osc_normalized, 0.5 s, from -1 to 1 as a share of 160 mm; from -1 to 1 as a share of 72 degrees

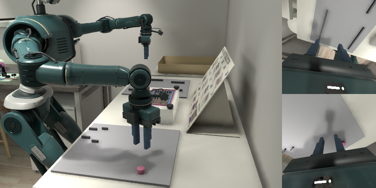R 496 -506 63, 1 1 -100, 76 -65 0, 33. L 490 338 172, 0 0 -100, -5 -100 0, 60. Base. Camera 534 -1227 462, -5 95 -32, 100 5 -2

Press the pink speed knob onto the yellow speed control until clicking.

[0.010, -0.416, -0.069, 0.005, -0.002, -0.063, 0.40, 0.000, 0.000, 0.000, 0.000, 0.000, 0.000, -0.09, 0.000, 0.000, 0.000]
